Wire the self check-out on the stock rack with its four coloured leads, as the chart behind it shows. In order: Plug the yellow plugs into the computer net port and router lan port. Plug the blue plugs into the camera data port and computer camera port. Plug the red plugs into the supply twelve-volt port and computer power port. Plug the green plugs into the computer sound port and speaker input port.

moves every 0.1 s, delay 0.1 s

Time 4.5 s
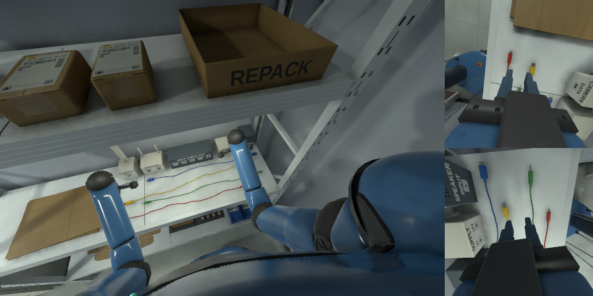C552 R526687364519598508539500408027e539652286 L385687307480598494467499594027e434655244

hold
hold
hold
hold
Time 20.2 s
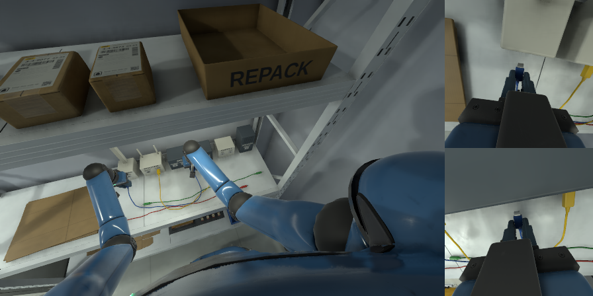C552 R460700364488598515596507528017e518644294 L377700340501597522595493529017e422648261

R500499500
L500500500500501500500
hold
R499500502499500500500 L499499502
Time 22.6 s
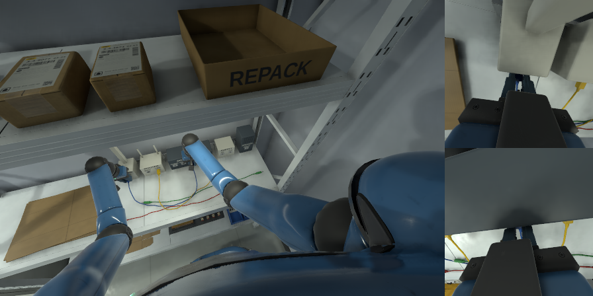C552 R458700372489599511595508529017e514638302 L376700347501598522596493528017e419643268

R500500501 L500500501
R500500500 L500500500
hold
hold
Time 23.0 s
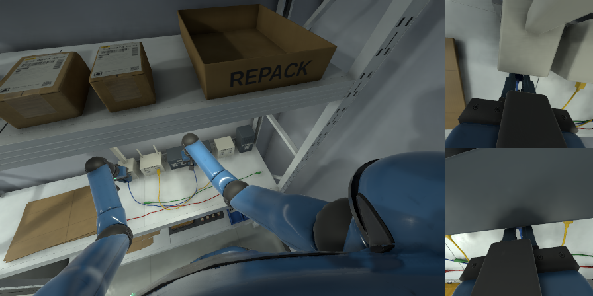C552 R458700372489599511595508529017e514638302 L376700347501597522596493528017e419644267

hold
R500500500500500500511 L500500500500500500511
hold
hold
hold
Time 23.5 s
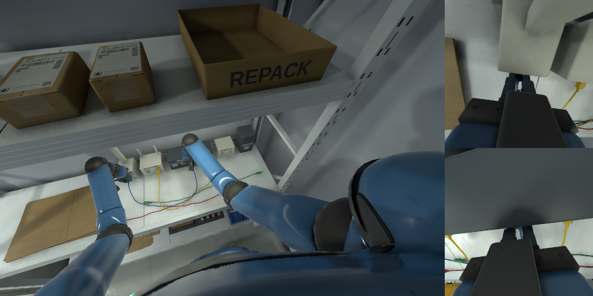C552 R458700372489599511595508529028e514638302 L375700347501597522596493528017e418644267

hold
hold
hold
R501495499 L500495499
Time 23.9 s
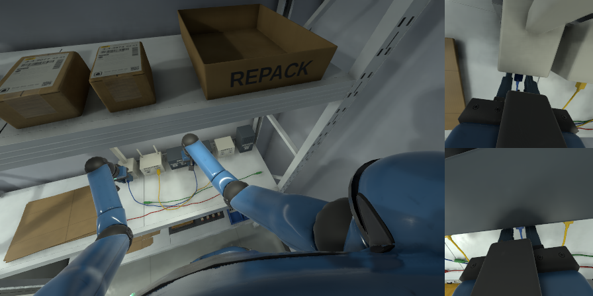C552 R458699372489599511595508529028e514638302 L375700347501598522596493528028e419644267

R501489498501501500495 L500490498501499500495
R507483493501504500500 L502483492501496500500
R516476487500507500500 L503475485500491501500
R531478483500516499500 L504478476499483501500
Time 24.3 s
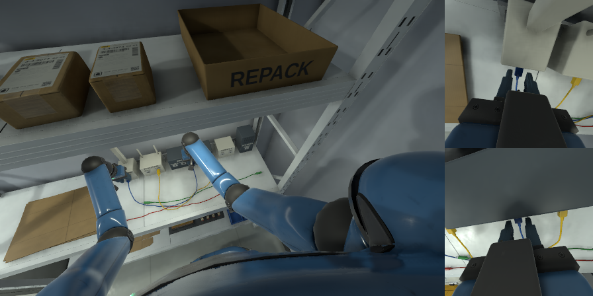C552 R463691368489599513598508520023e517642298 L376691343498597523592493537023e421646264

R546488480501526499500 L505488468499474501500
R552498479501531499500 L505496465499469501500
R550502480501533499500 L504500467498468501500
R547503483501534498500 L504503470498468501500
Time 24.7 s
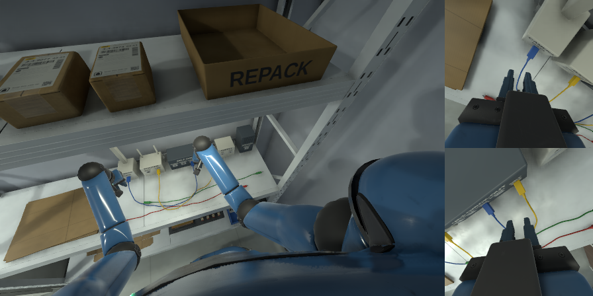C552 R482690360496598518598507480023e528651287 L377689330488597519570495571023e427652254

R545504484500535498500 L503504471498467501500
R544503483500535498500 L503503471498468500500
R545503482500534498500 L504503471499468500500
R547503481500534498500 L504503469498468500500
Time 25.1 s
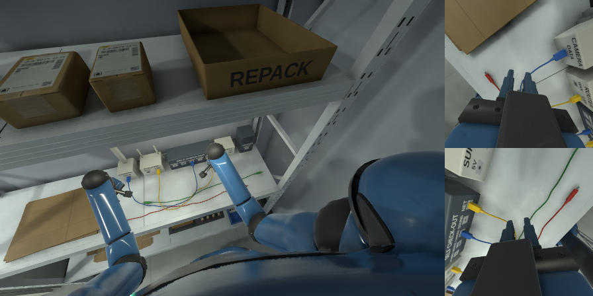C552 R504691351509598516570505429023e537655277 L380691315480598507522497598023e433655247

R550503480500534498500 L505502467498468500500
R549503480500530497500 L505502468498470500500
R545503481500525498500 L505503469499474500500
R535503486500518498500 L505502474499481500500
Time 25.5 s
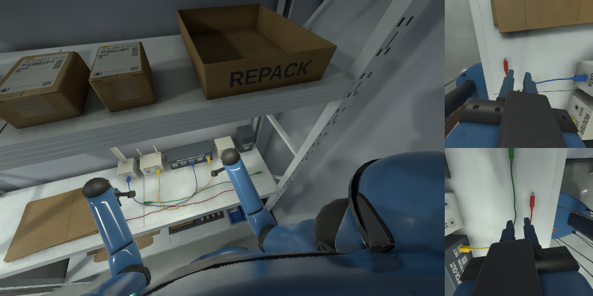C552 R523692344517598511538504408023e544657267 L381692303479598497483499599023e436656240

R523502490500510499500 L504502481499488500500
R511501495500505499500 L502501490499494499500
R503500499 L500501496
L499500500500500500500
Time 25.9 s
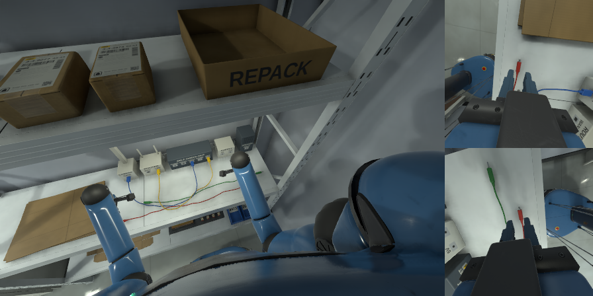C552 R529693341519598510528504404023e546658264 L382692297480598494472500596023e438657238

R500500500
hold
hold
R500505500499500500500 L501505499
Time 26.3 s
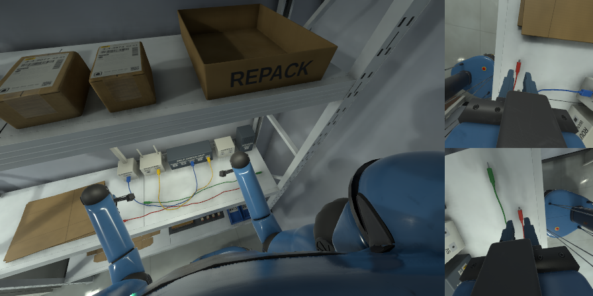C552 R529693341519598509528504404023e546658264 L382692297480598494472500596023e438657237

R500512500498500500500 L500512500
R500521499498499500500 L500522500
R500528499498499500500 L500529500500499500500
R501526499498500500500 L501527499
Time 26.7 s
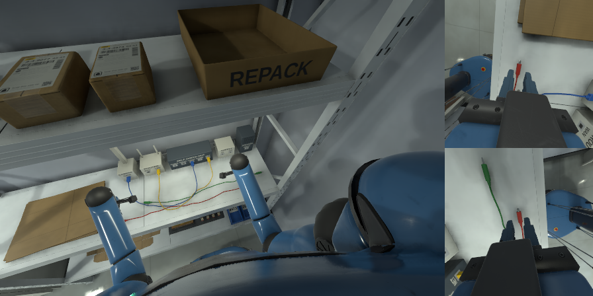C552 R529702341519598506529501404023e546658264 L382701297480598494471500596023e439657236

R501520499 L500520500
R500514500 L500514500
R500509500 L500509500
R500504500 L500505500
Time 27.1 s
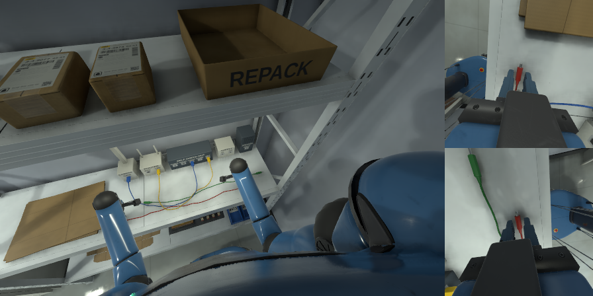C552 R529709341519598506529500404023e546658263 L383709297480598494471500596023e439657235

hold
hold
R500500500500500500477 L500499499500500500477
hold
hold
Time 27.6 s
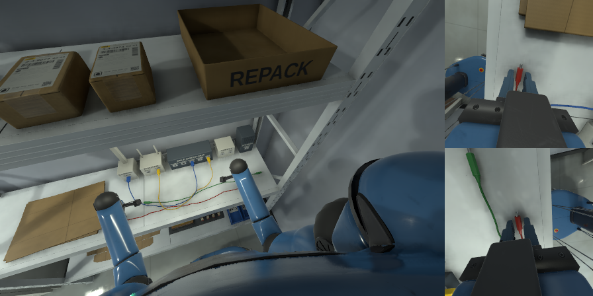C552 R529709341519598506529500404018e546658263 L383709297480598494471500596023e439657235

hold
hold
hold
hold
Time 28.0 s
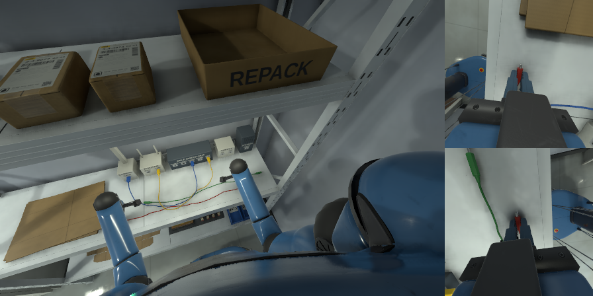C552 R529709341519598506529500404011e546658263 L383709297480598494471500596011e439657235

hold
R500495500 L500493500
R500488501 L501485499500501500500
R498479506 L505473496500503500500
R497472511500498499500 L512464493500507500500
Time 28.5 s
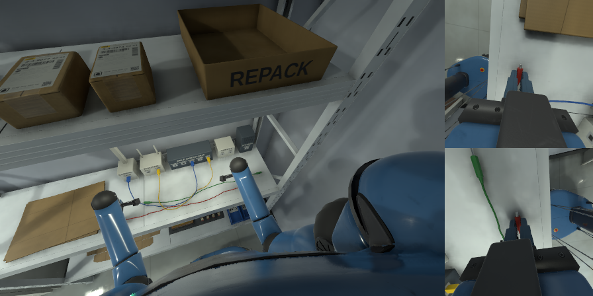C552 R529702343519598506529500404011e546657265 L384700296480598495475500597011e440657234

R494470519500489500500 L527470495500517500500
R492474525500479500500 L540481499499528500500
R493484524500473500500 L546491505499534500500
R494494520500471500500 L547498512500535499500
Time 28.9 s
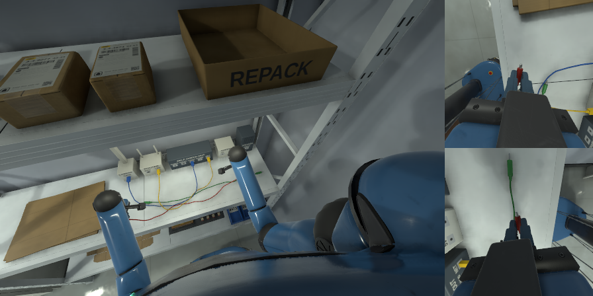C552 R526693352517598511554500416011e543656273 L399693296479598502510500599011e445658227

R494499516500471500500 L546501517500534499500
R495500514500470500500 L546501522500535499500
R496500512500470501500 L545501527500535499500
R496500512500470501500 L544500533500534499500
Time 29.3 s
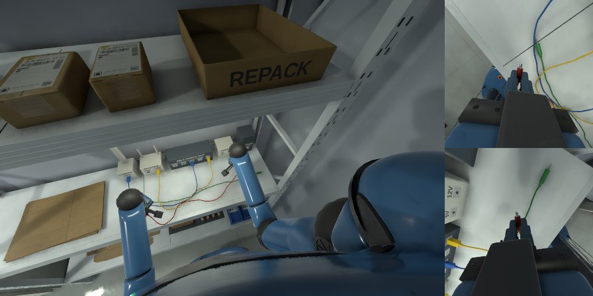C552 R524693359509598518588500453011e543656275 L421693307483598513564501577011e446658224

R496501513500470500500 L543500540500534499500
R496502514500471500500 L540500546500533499500
R495503515500471500500 L533500553500530499500
R495506517500470500500 L525502558501525499500
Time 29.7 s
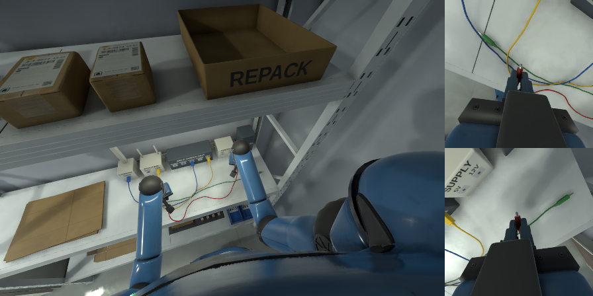C552 R522694364502598520600500491011e542655278 L435693325490598518590501544011e445657238

R494510522500472500500 L516508559501517499500
R492512526500475501500 L507514556501509500500
R491512527500484501500 L500516548501504500500
R492510525501493500500 L497514538
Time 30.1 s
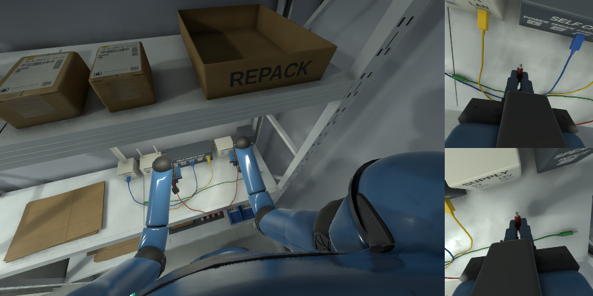C552 R519699375494598518596501527011e541653287 L439698349494598519596500529011e444652258

R494505519 L496508527
R496500512 L496503518
R498498505 L497500508
L499499502500500500500
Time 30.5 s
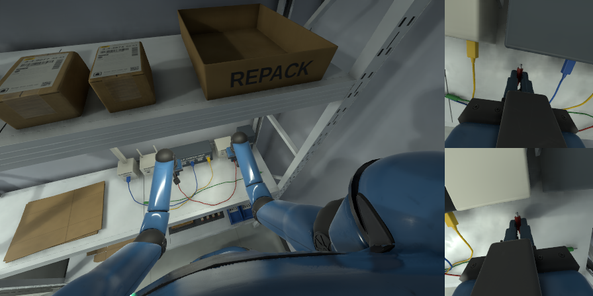C552 R517701381494598519596500528011e540650292 L437700357494598520596500528011e444649266

hold
hold
R499500504 L499501504
R498501508 L497501509
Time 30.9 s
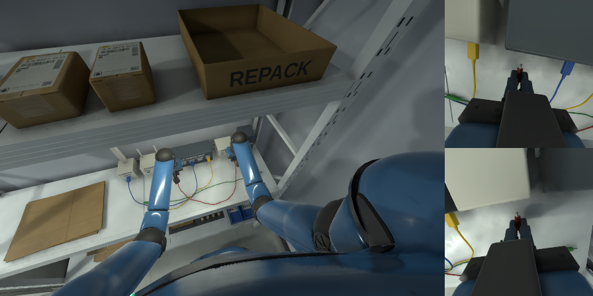C552 R516701382494598519596500528011e539650293 L437701359494598520596500528011e444648267

R497500510 L497500510
R497500510 L497499510
R497499510 L497499510
R497499509 L497499510
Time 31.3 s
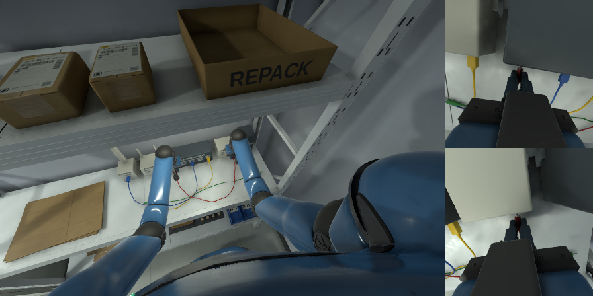C552 R515701386494598519596500528011e538648297 L436700363494598520596500528011e443646271

R497499509 L497500509501500500500
R497500511501500500500 L497500510
R496500513502500500500 L496500512502500501500
R496500514503500501500 L496500514503500501500
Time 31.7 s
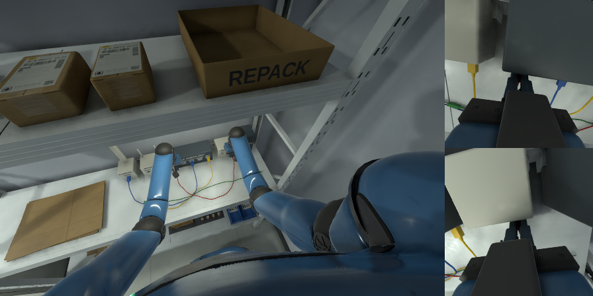C552 R514701390495598518596500528011e537646303 L435701366494598519596500528011e442644276

R496500515 L496500515
hold
R499500506502500500500 L498500506
R500500501501500500500 L500500501501500500500
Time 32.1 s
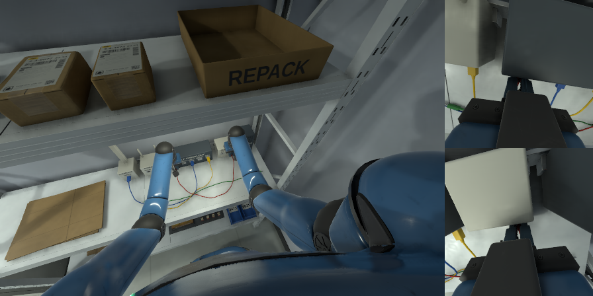C552 R514701390494598519596500529011e537646302 L435700366494598521596500528011e442644276

R500500499 L500500500
R500500500
hold
L499500501
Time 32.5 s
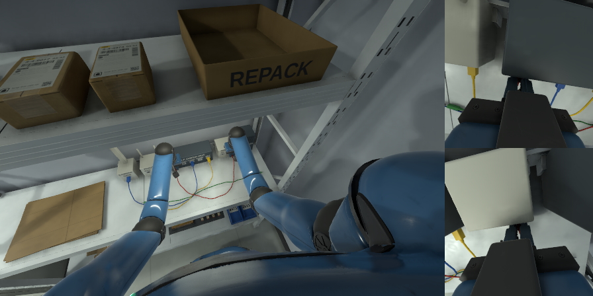C552 R514701389494598519596500528011e538646301 L435700365494598520596500528011e443645274

R500500501500500500511 L499500501500500500511
hold
hold
R500500500
hold
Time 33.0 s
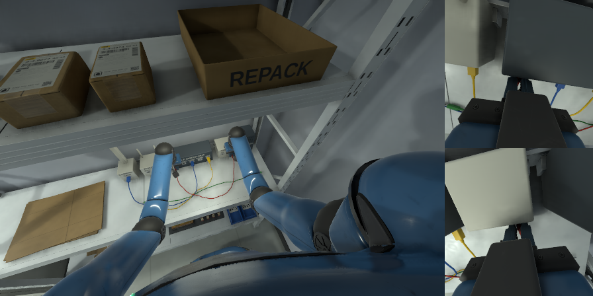C552 R514701389494598519596500528022e538646300 L435700365494598520596500528022e443645274

hold
R500499499 L501499499
R501494498 L501495498
R502488496500501500500 L501489496
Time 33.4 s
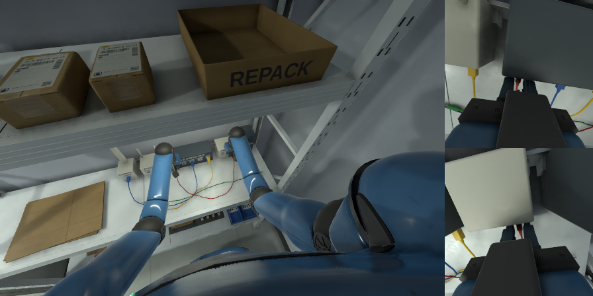C552 R515700389494598519596500528022e538647300 L435700365494598520596500528022e443645273

R506480492500506500500 L500481491500497500500
R511475487501512500500 L497476486500493500500
R519480484502521500500 L489480476500485500500
R525490482502529500500 L481489467499476500500
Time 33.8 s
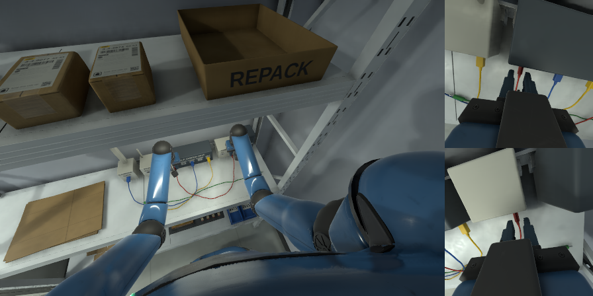C552 R518691384497598521599500515022e539649294 L434692360493598520593500536022e443647268

R526498483502532500500 L478496466499472500500
R525501485502532499500 L478501469500471500500
R524502486501532499500 L479503471500470500500
R523502486501532499500 L479503473499470500500
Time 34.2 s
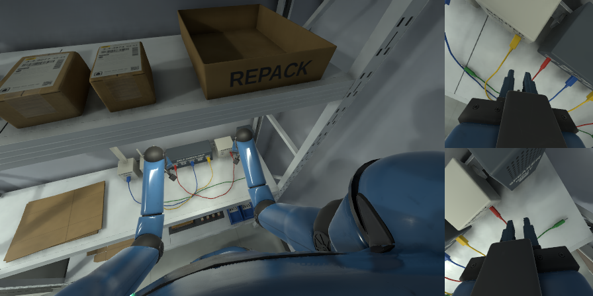C552 R529690378508597523595500467022e542652288 L425690346485598515570499571022e441652259

R523502486502532498500 L480502473499471500500
R524502485502533498500 L481502471500471500500
R525502483501533498500 L480502470500471500500
R525501483501531498500 L479502469499473500500
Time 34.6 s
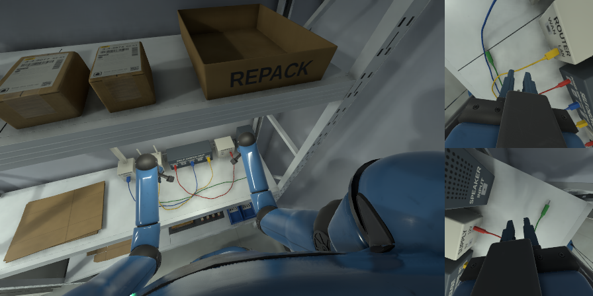C552 R540691371521596518567500426022e543654283 L416691334481598507532499595022e440654252

R524501484501528498500 L481502471499477500500
R523502485501524498500 L483502474500481501500
R518501488501516499500 L487502481500487501500
R512501491500509499500 L492501489500493500500
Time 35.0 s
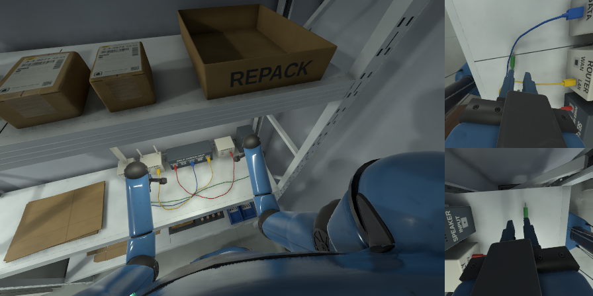C552 R550692364529595510533500406022e545655281 L408692322479598500499500600022e440655246

R506500495500504499500 L497500495
R502500499 L499500498
R500500501500500500500
hold
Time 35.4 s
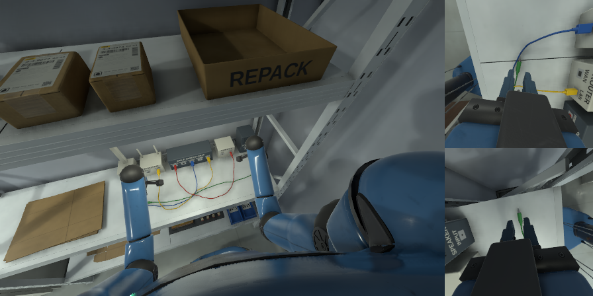C552 R553692362530595509528500404022e545655280 L406693320479598499495500600022e440656246

hold
hold
R500501499 L500505500500500498500
R500504499 L500512500500499496500
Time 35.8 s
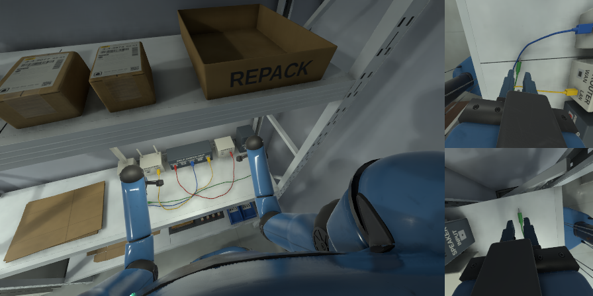C552 R552692362530595509528500404022e545655280 L406693320480598499496500600022e440656246

R500508499 L499521501500498493500
R499511500 L500527501500498491500
R499516500499501500500 L500525500500499494500
R500519499 L500519500
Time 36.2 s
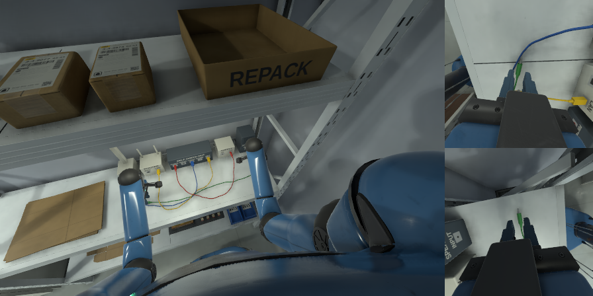C552 R552699362530595507527499404022e546655279 L406705320491600499493501600022e438655246

R500518499 L500514500
R500516499 L501509500
R500513500 L500505503
R500510499 L499501506
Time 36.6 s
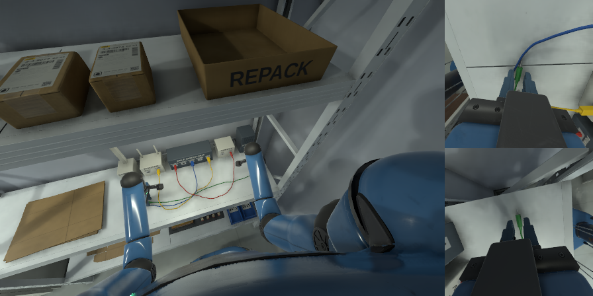C552 R552705362530595508527499404022e545655279 L406708321491600499493501600022e438655246

R500507500 L499500509
R500507500 L500500509
R500506500 L500501506500500502500
R500504500 L500502501500500505500
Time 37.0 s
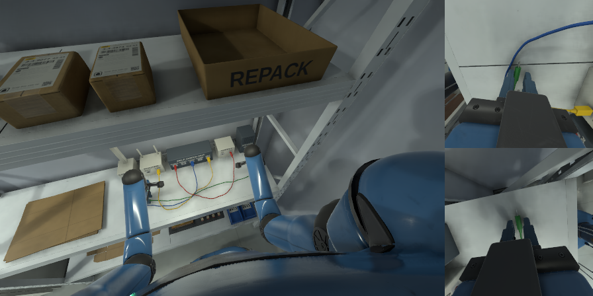C552 R552708362530595507527499404022e546655278 L406709324488599499493501600022e438655249

hold
hold
hold
R500500500500500500478 L499500500500500500478
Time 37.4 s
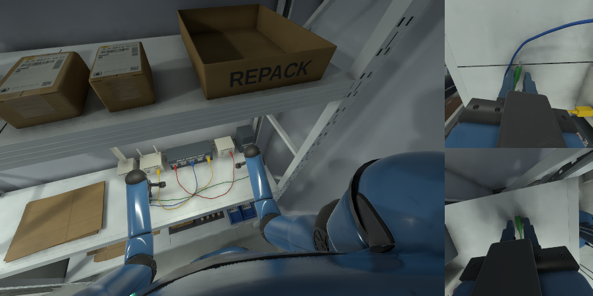C552 R552709362530595508527499404022e546655279 L406709324486599499493500600022e438655249

hold
hold
hold
hold
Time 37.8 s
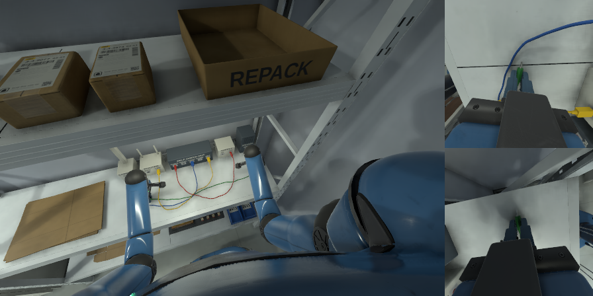C552 R552709362530595507527499404011e546655278 L406709324486599499493500600011e438655249

hold
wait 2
R500495500 L501493499
R499488500 L502485497
R499478502 L505475489
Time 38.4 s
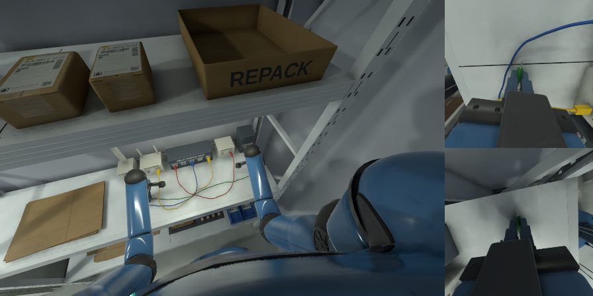C552 R552705362530595508527499404011e546655278 L406705323486599499493500600011e438655248

R498470506500498500500 L511468482500503500500
R497470510500488500500 L527471476500511501500
R496475512500478500500 L542479473499520501500
R496485510500473500500 L553488480499527500500
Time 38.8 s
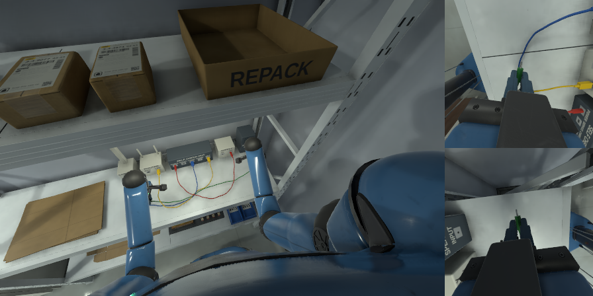C552 R551694366528595513544499410011e545655281 L417694314485599502510500600011e443657237

R496494509500471501500 L560496492499531500500
R496499508500470501500 L562500504500533500500
R496500508500470500500 L561501514500534500500
R496501508501471500500 L559501523500534500500
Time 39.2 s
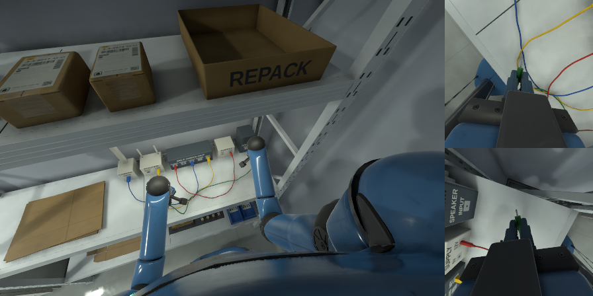C552 R549693370518595525582500443011e546655279 L446693316486599509560501580011e446658233

R496501508501471500500 L556501531500533499500
R496500508500470500500 L551501539501531499500
R497500508500470500500 L546501545501529499500
R496501510500471500500 L537500551501525499500
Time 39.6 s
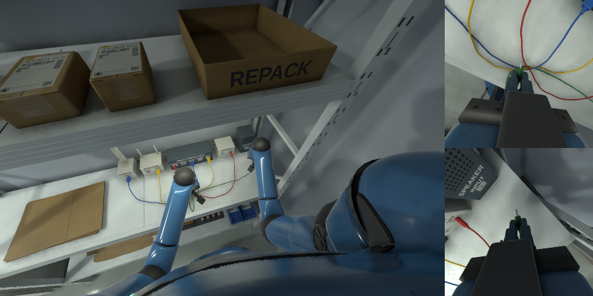C552 R547693373506595530598500479011e547655278 L465694330491599514587501550011e451655247

R495504512500471500500 L528501556501520500500
R494508516500472500500 L518507558501514500500
R493512519500475500500 L509514556501508499500
R492514522500483500500 L501516548
